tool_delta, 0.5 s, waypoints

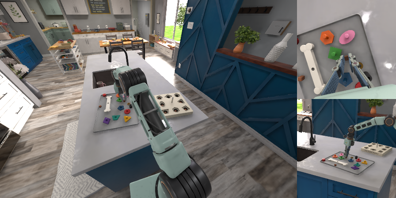R -225 590 685, -4 98 21, 98 0 18, 16. Base. Head -16 41. Camera 629, 0 65 76, 100 0 0

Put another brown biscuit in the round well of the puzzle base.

R506561453500500499498 B500500500
